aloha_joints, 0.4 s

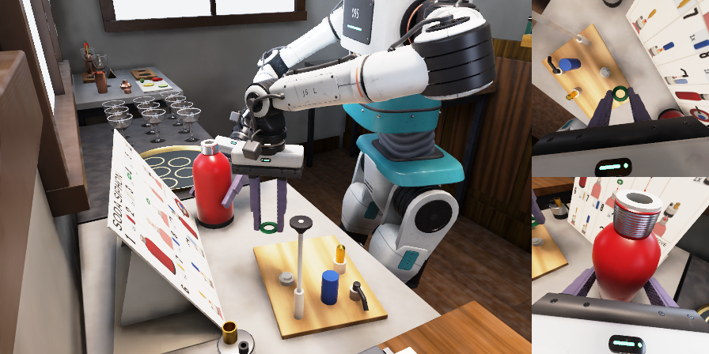R joints 57 20 -94 90 -161 30 -130, 526 106 815, 51 63 -59, 77 -63 0, 93. L joints 91 65 -109 112 83 -73 121, 405 314 859, 0 0 -100, 96 -29 0, 36. Torso joints 388. Base. Camera 487 972 1295, -11 -89 -45, -99 13 -2
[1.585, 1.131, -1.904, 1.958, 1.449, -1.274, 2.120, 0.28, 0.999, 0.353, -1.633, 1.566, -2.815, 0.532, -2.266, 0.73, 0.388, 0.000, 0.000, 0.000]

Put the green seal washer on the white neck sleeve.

[1.694, 0.917, -1.834, 1.887, 1.590, -1.392, 2.234, 0.27, 1.009, 0.357, -1.634, 1.579, -2.806, 0.540, -2.267, 0.65, 0.384, 0.000, 0.000, 0.000]
